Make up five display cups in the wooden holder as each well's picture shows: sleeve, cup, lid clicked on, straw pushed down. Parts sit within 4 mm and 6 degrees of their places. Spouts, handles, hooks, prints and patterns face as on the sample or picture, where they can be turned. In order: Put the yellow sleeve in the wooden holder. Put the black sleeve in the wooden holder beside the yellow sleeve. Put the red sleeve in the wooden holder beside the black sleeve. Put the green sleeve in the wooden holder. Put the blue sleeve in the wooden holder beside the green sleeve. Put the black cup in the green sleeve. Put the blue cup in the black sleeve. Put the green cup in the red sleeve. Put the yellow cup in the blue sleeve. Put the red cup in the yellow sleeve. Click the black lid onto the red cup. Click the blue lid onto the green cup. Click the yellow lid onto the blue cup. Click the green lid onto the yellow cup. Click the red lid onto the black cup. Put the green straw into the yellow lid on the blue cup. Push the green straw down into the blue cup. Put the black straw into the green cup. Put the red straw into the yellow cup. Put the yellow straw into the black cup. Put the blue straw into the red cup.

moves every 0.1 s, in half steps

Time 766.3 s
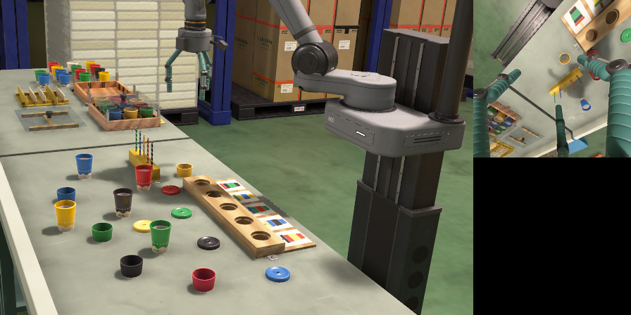C520 R474617708500600500545500411128e522518683

hold
R500504500
R500518500e500518500
R500534500e500536500
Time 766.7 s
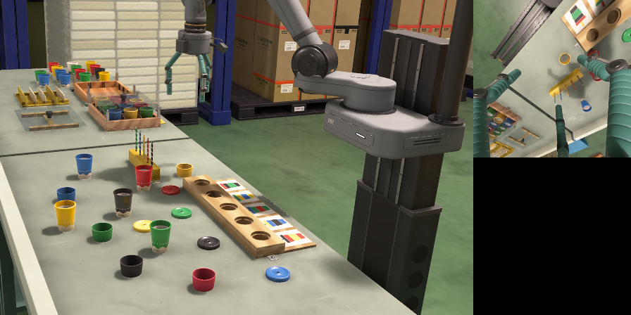C520 R474620708500600500545500411128e522520683

R500546498e500544500
R498552500e498544502
R500548500e498542502
R500540500e500540500
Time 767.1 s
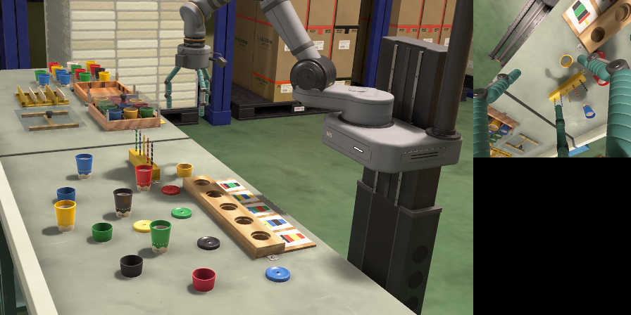C520 R474630708500600500545500411128e521530683

R500538500e500540498
R500538500e500540498
R500538500e500540500
R500532500e504538499
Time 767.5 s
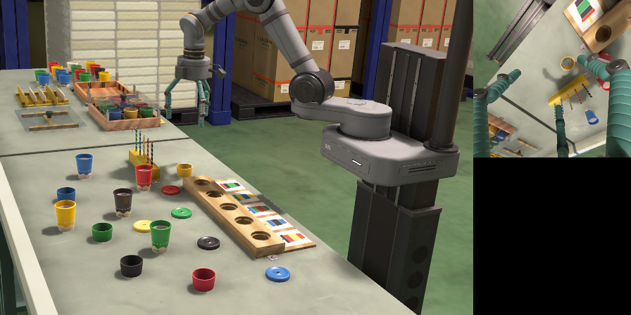C520 R474639707500600500545500411128e521538683

R500516500e504526499
R500502500
hold
hold
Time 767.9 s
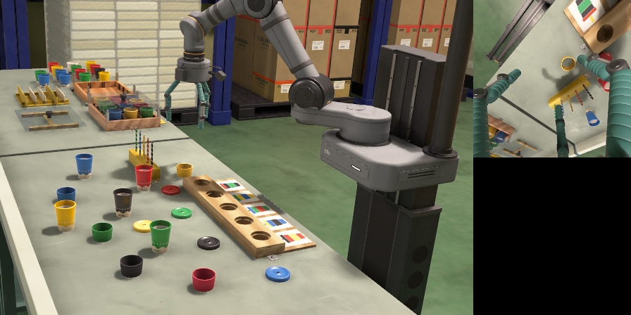C520 R474640708500600500545500411128e522542683

hold
R499512494500500500460
R497526485500500500460
R493546470500500500460
